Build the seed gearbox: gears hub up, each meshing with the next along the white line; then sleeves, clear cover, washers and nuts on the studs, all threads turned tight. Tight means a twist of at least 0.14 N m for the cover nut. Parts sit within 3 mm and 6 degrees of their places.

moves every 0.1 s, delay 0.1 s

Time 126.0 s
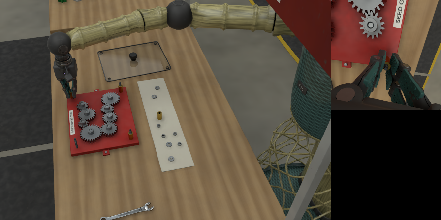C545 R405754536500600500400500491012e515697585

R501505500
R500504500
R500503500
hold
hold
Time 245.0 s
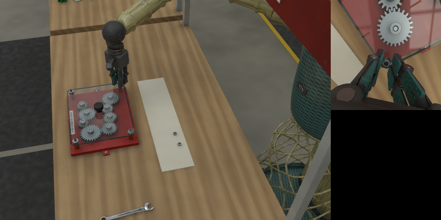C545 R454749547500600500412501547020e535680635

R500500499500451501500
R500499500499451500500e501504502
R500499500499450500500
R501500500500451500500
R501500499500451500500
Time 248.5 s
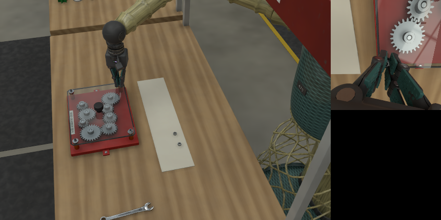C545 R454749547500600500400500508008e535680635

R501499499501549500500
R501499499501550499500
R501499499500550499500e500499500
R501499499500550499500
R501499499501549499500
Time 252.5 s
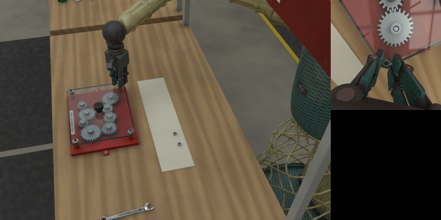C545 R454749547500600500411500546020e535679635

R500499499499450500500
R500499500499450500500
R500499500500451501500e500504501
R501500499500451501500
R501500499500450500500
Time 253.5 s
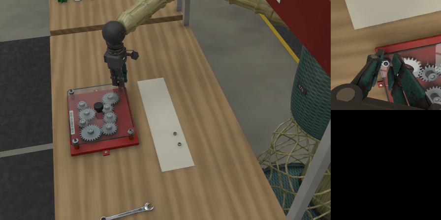C545 R454749547500600500482500402020e535682635

R500499499500488500500
R500499499500496500500
hold
hold
hold
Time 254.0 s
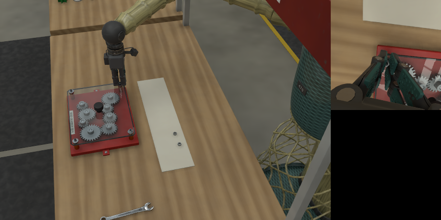C545 R454749547501600500505500400008e535682635

hold
R501499500500506501500
R501499500500513500500
R501499500500521500500
R501499499501530500500
R501500499501539500500e500501500
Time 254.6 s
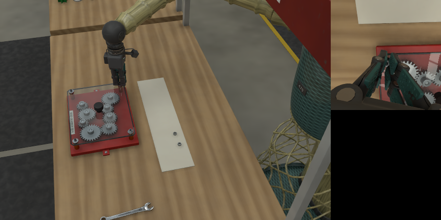C545 R454749547500600500486500401008e535682635

R501500499501545500500
R501500499501548499500
R501500500500549499500
R501500500500550500500e499499499
R501500500501550499500
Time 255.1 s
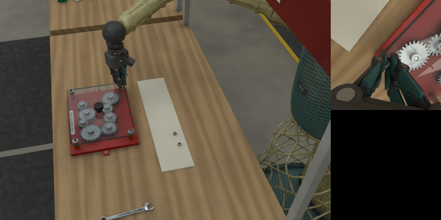C545 R454749547500600500416500445008e535681635

R501500499501550499500
R501500499501549500500e501499501
R501500499501549500500
R501500499500549499500
R501500499500549499500
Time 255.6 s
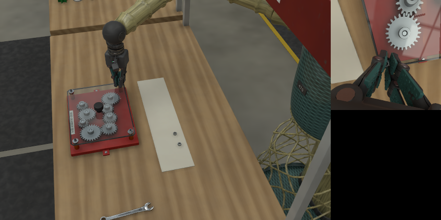C545 R454750547500600500407500536008e535680635

R501500499501550499500e500498499
R501500499501550499500
R501500499501549499500
R501500499501549499500e499497498
R501500499501550499500
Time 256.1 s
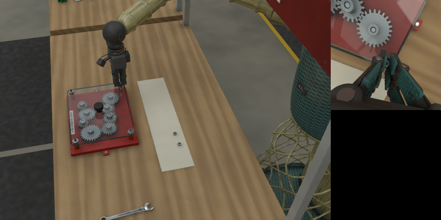C545 R454750547500600500475500597008e535678635

R501500499501550499500e500500500
R501500499501549499500
R501500499500549499500
R501500499500550499500
R501500499501550499500
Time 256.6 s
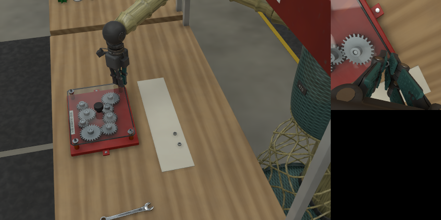C545 R454750547500600500564500577008e535676634

R501500499501549499500e499498498
R501500499501549499500
R501500499501548499500
R501500499501542499500
R501500499500535499500e500500500
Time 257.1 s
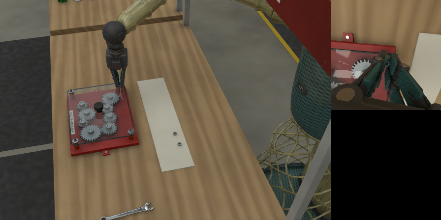C545 R454750547500600500600500494008e535674634

R501500499500525500500
R501500499500516500512
hold
R501500499500497500500
R500499500500487500500
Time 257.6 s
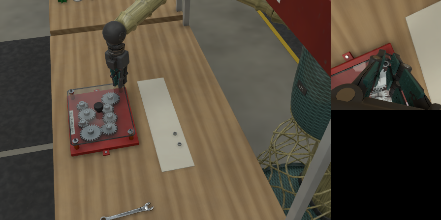C545 R454750547500600500589500454021e535674634

R500499500500479500500
R500499499500468500500
R500499499500459500500e499506500
R500500500500454500500
R500500500500451500500
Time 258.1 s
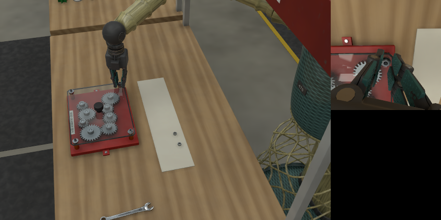C545 R454750546500600500600500501020e535675634

R500499499499450501500
R501499499499451501500
R501500500500451500500e500505501
R500500500500450500500
R500500499499450500500
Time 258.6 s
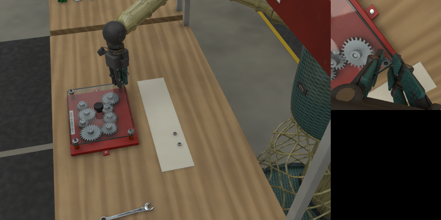C545 R454750547500600500558500581020e535677634

R501499500499451500500
R501499500500451501500e500504501
R500500500500451501500
R500500500500450500500
R500499499499450500500
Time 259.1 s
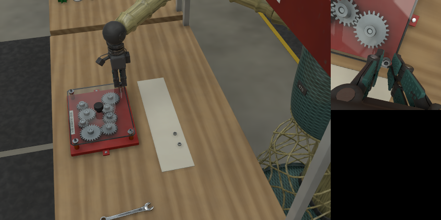C545 R454750547500600500468500595020e535678635

R501499499499451500500e500505501
R501500500500451500500
R500500500500450500500
R500499499499450501500
R500499499499451501500e500505501
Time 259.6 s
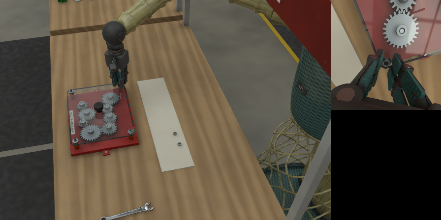C545 R454750547500600500404500529020e535680635

R501500500500451500500
R500500500500451500500
R500500499500451500500
R501499499500450500500e499504499
R501499500500450500500
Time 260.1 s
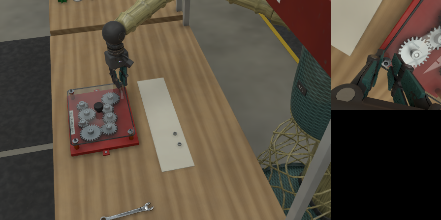C545 R454750547500600500420500440020e535681635

R500500500499453500500
R500499499499456501500
R500499499500465501500
R500499500500476500480
R500500499500487500500
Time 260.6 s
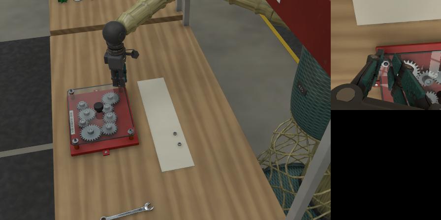C545 R454750547500600500492500400020e535682635

hold
hold
R501499500500500500500
hold
hold
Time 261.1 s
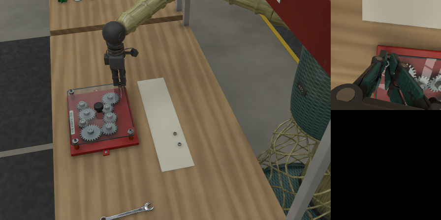C545 R454750547500600500504500400008e535682635

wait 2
R501499499500506500500
R500499499500513500500e499502499
R500499499500521499500
R500499500500529499500
R500499500500538500500
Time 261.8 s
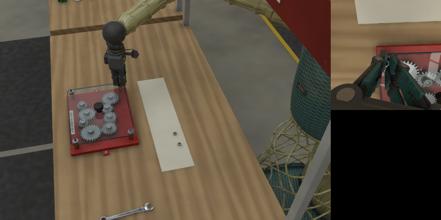C545 R454750547500600500485500401008e535682635

R501499500501546500500e499500499
R501499500501549500500
R500499499500549500500
R500499499500549499500
R500499499501549499500e499498498
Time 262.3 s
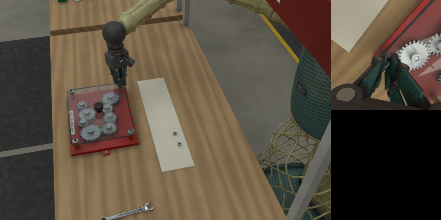C545 R454750547500600500416500446008e535681635

R500499499501549499500
R501499500500549500500
R501499500501549500500e500499500
R501499500501549500500
R500499499501550500500
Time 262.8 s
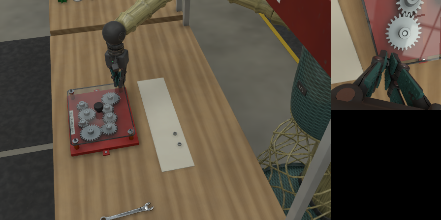C545 R454750547500600500404500527008e535680635

R500499499501550499500
R500499499500549499500e500500500
R501500499501549500500
R501500500501549500500
R501500499501549499500
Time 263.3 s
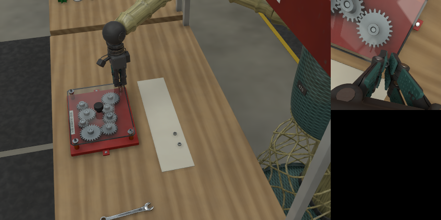C545 R454750547500600500474500597008e535679635

R500500499501549499500
R501500499500547499500e500500500
R501500499500545500500
R501500499501539500500
R501500499501532499500
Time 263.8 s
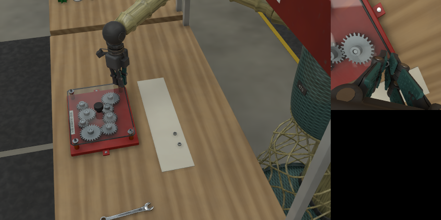C545 R454750547500600500553500585008e535677635

R500499499500526499500
R501499499500520500500
R501499499500514500500
R501499499500510500500
R501499499500506500500
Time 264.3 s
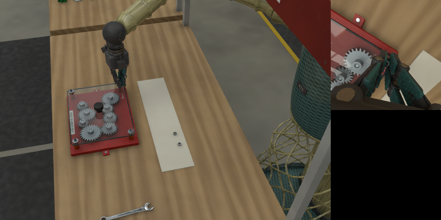C545 R454750547500600500588500547008e535675634

hold
hold
R501501499500502500512e499505500
R501503500
hold
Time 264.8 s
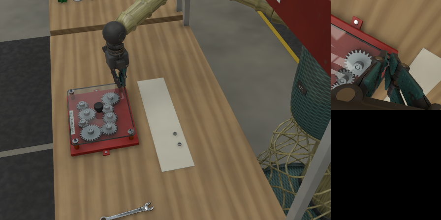C545 R454750547500600500591501542009e535676634

R500501500
R500496499500499500500
R503490497500496500500
R513487487500484500500
R523489476500471500504
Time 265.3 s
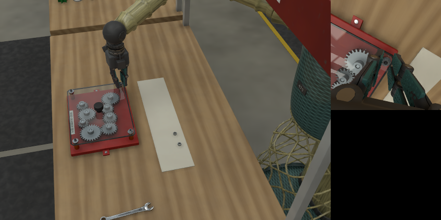C545 R454749546500600500590501544020e536676634

R530494468501463500500
R533497465500459500500
R534499464500457500500e495501492
R534499465500457500500e494503491
R535500465500457500500e493502489
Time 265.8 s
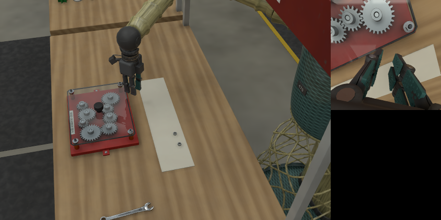C545 R470746530499600500541500591024e534673631

R535499464500457499500
R535500464500457499500
R534500464499457499500
R534500465499457499500e490502481
R534500465499457500500e490502480
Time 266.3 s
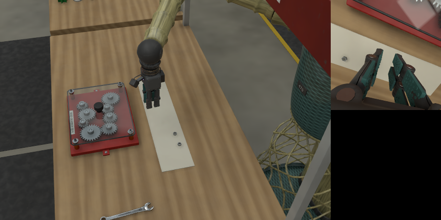C545 R489746510499600500460499592024e529673623

R534503465499457500500e489503477
R533507466500459500500e488506474
R528517471500465500500
R521525478499474499500
R511523488499486499500
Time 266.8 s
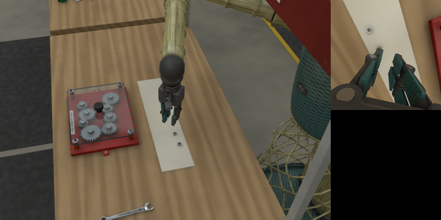C545 R507750492499600501407499537024e523675610

R505517497500495500500
R502508500
hold
hold
R500500499
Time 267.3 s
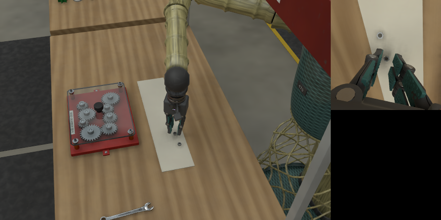C545 R510757489499600500403499525024e521679607

hold
R500501499
hold
hold
hold
R499505500500501500500
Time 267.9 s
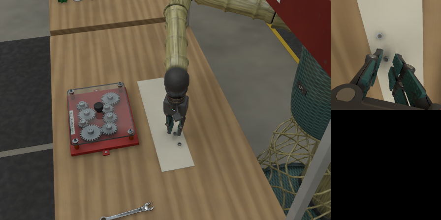C545 R510758488499600500403499525024e521679607

R499511501500503500500
R499514501
R500512500500501500500
R501507500500501500500
R500503500
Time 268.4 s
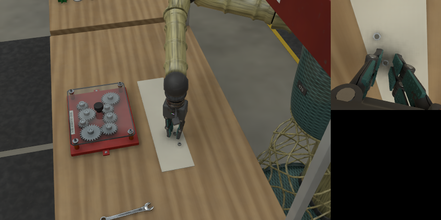C545 R509763489499600500404499528024e521681606

hold
hold
R500499500500500500483
hold
hold
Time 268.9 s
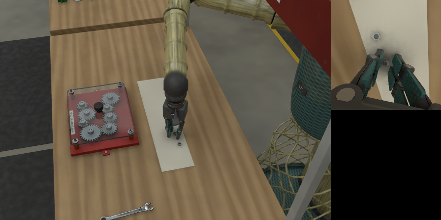C545 R509764489499600500404499528014e521682606

hold
hold
R501500499500500500497
hold
hold
R500500500
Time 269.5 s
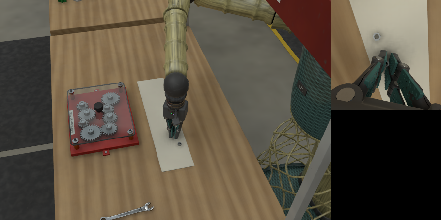C545 R510764489499600500404499528008e521682606

hold
hold
hold
R500499501
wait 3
R500496499
R500489500
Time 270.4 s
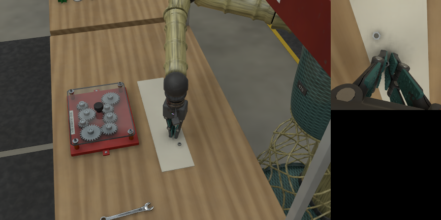C545 R509763489499600500404499528008e521681607

R498475501500499500500e502492503
R495463502500497500500
R484459507500492500500
R472463512500486500500
R461476517500481500500
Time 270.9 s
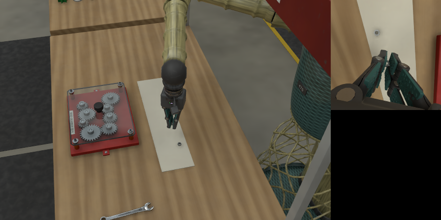C545 R507751490499600500403499525008e523675609

R455489520500477500500e504503511
R452497521500475500500e502507507
R451500521500475500500e501508505
R451500521500475501500
R451500521500475501500
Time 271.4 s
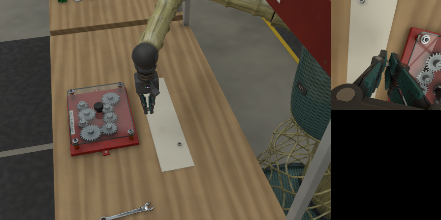C545 R484742500500600499401500484008e525676614

R452500521500475501500
R452501521500475501500
R451501521500476501500
R451501521500476501500
R451501521500475501500
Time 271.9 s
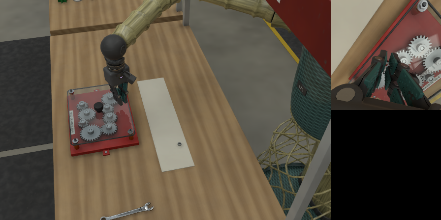C545 R455742514501600499422500437008e524678613

R451500521500475502500e493508485
R451500521500475502500
R451501521500475502500
R451501520500475502500
R452502520500475501500
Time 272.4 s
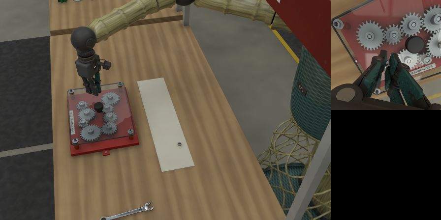C545 R428742526501600499460499408008e520682603

R455505519501477501500
R461509516501481502500
R475512510501488502500
R488511504501494502500
R496507501
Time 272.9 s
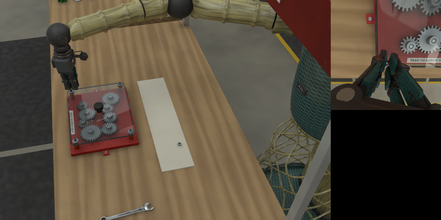C545 R406745535502600499496499400008e515686586

hold
R500500499500500501500
hold
hold
R500499499
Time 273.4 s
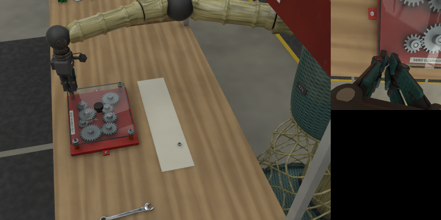C545 R405747536500600499499499400008e515687585

hold
R500501498
R500504499
R500505499
R500506499
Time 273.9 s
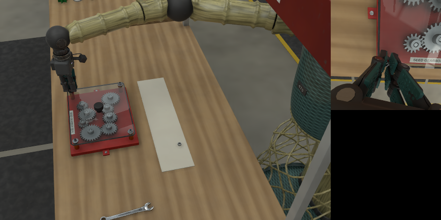C545 R405747535500600500499500400008e515687585

hold
R500500499
hold
hold
hold
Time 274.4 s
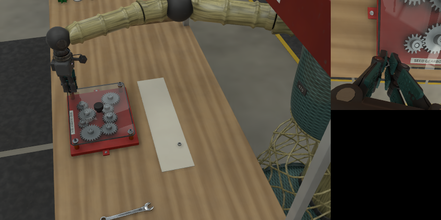C545 R405748536500600500499500400008e515688585

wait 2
R500501499500505501500
R500501499500512501500
R500501500500521500500
R500501499500530500500
R500501499500539500500
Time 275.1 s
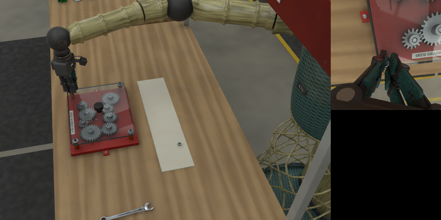C545 R405748536500600500475500403008e515687585

R500501499500545500500
R500502499500549499500
R500502500500551499500
R500502499501551499500
R500502500501551499500
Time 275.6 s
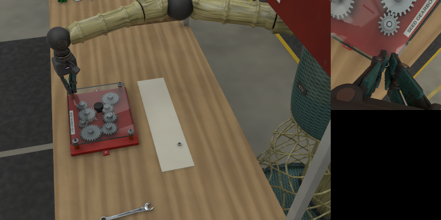C545 R405748536500600500409500459008e515687585

R500502499500551500500
R500502499500551500500
R500502500501551499500
R500502500501551499500
R500502499500551500500
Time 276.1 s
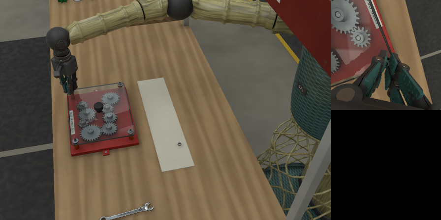C545 R405748536500600500415500552008e515685584

R501502499500551500500
R500502499501551499500
R500502499501551499500
R501501499501551500500
R501501500501551500500e500502502
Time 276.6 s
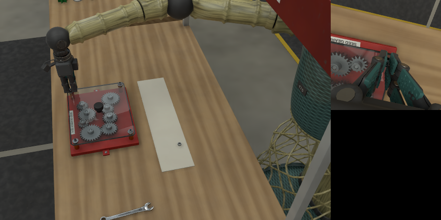C545 R405748536500600500495500600008e515684584

R501501500500551499500
R501501499500551499500
R501501499501551500500
R501501499501551499500
R501501499500551499500
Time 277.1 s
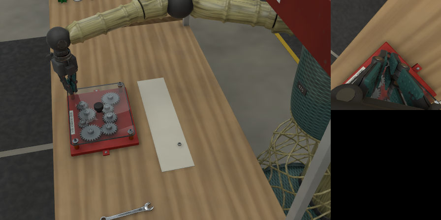C545 R405748536500600500574500567008e515684585

R501501499501551499500
R501501499501551499500
R501501499501552499500
R501501499501550499500
R501501499500544499500e500492497
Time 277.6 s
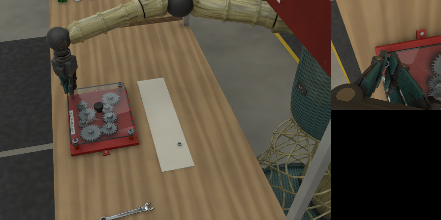C545 R405748536500600500594500467008e515682584

R501501499500536500500
R501501499501526500500
R501501499501516499512
hold
R500500499500498499500
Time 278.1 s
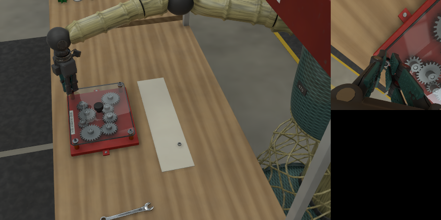C545 R405749535500600500566500425019e515680583

R500499500500489500500
R501499500500480500500
R501499500499469500500
R500499500499459501500
R500500500500454501500
